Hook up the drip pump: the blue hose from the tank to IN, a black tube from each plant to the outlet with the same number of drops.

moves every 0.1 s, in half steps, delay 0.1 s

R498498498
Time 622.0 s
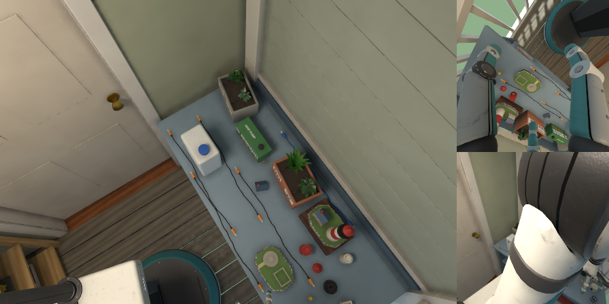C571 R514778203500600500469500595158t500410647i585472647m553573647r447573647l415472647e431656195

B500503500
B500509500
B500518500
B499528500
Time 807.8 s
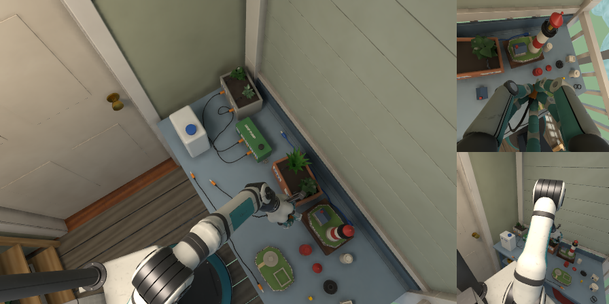C571 R544791289553583484448518417011t500488646i517495646m507511646r492514646l487496645e458669243

R486598526499462494500t500516490i486506492m482479480r511475482l522515482
R484596526499464494500t500517489i485506491m481478479r512474481l523515480
R484594524501466494500r511475482
R484590524501466494500l523516480
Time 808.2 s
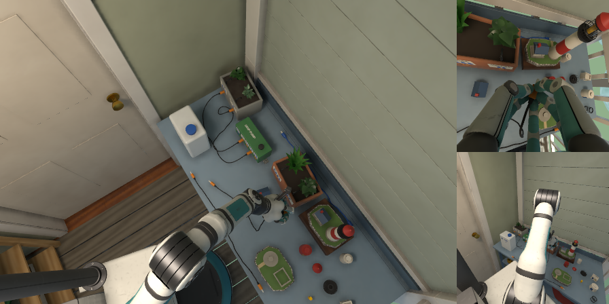C571 R542815296560580500476518405010t500489646i517495645m507511646r492513646l487496645e465681253

R487576520499474496500
R488562516495484495500
R489566519493486493500t500516490i487506493m482479480r510476484l521515482
R487580522491484493500t500511493i494504497m485484485r506481488l516514487
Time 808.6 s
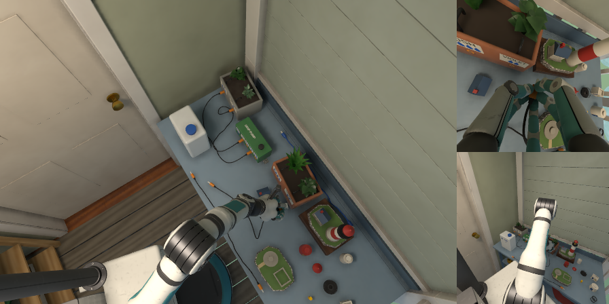C571 R540831301563577507492515401010t500489646i516495645m507511646r492513646l487496645e469692261

R486586524491484493500t500512493i493504496m485483484r507480487l517514486
R488586527491484491500t500514491i490505494m483481482r510476484l520515484
R491578523493486491500t500516490i487505492m482479479r511474481l522516481
R497566520497490492500t500517488i478507484m485478481r514478482l524507483
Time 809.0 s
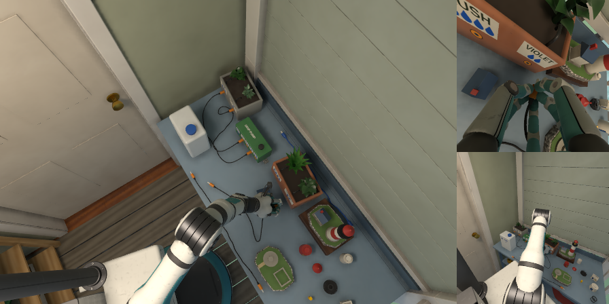C571 R538848307566574508503509400010t500489646i517495646m507511646r492514646l487496645e471705268

R506548517501494494500
R512532512503496496500t500516490i480506486m486480484r513480485l521507485
R511516506503498496500t500515491i481506487m486481485r512480486l520508486
Rt500512493i485504491m489485489r509484490l516507490
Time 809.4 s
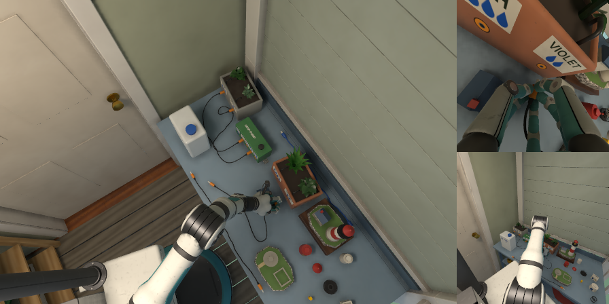C571 R540858311569572511507508401010t500488646i516495645m507510646r493513645l488495645e473719272

hold
Rm489485488
hold
hold
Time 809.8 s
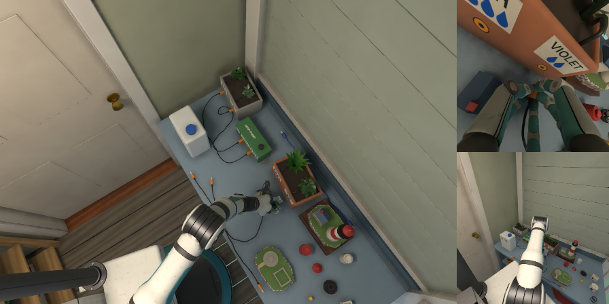C571 R540858311569571511508508401011t500488646i516495645m507510646r492514646l487495645e473719272

hold
hold
hold
R514496504500500502500
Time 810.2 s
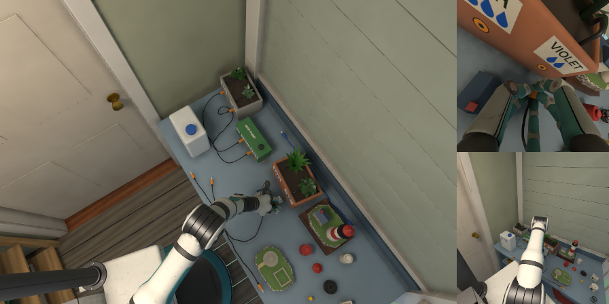C571 R540858311569571511508509401011t500488646i516495645m507510646r492514646l487495645e473719272

R527494512497498504500
R525494512497498504500
R515496506
R506498501
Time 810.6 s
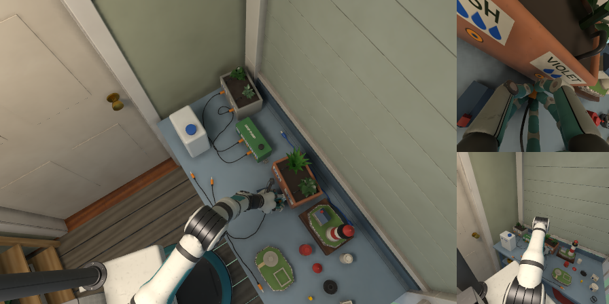C571 R545857313568573511508507401011t500488646i516495645m507510646r492514646l487495645e475720271

hold
R499498496
hold
hold
hold
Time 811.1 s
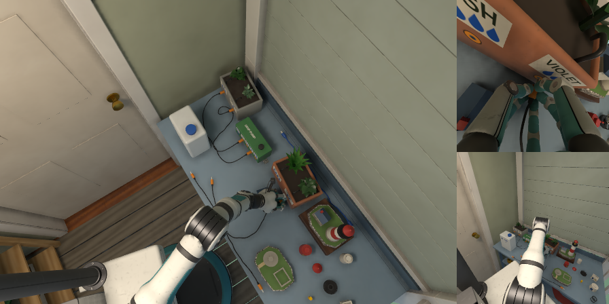C571 R545857313568573511508507401011t500488646i516495645m507510646r492514646l487495645e475720271

R500496498502500502500
R502494500
R502494500
R502496500
R502498498
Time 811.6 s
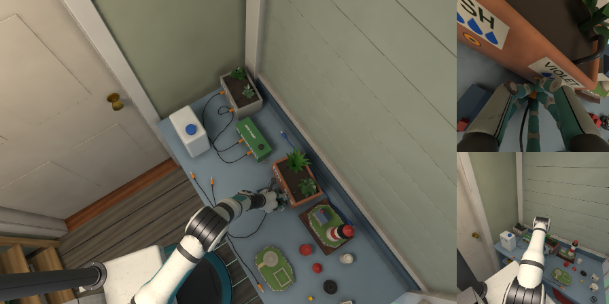C571 R546857314567574511508508401011t500488646i516495645m507510646r492514646l487495645e475720271

R501500496
R501502496
hold
R500498498
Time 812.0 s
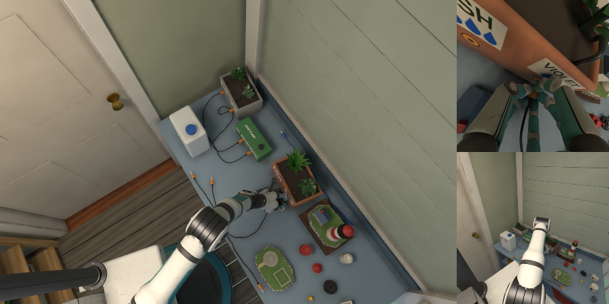C571 R546857314567573511508508401011t500488646i516495645m507510646r492514646l487495646e476720271

Rr510483489
R502498498
Rt500514491i483506488m487483486r511481486l519507487
Rt500516490i480506487m486481484r513479485l522508485
Rt500518489i478507485m485479482r514478483l524509483
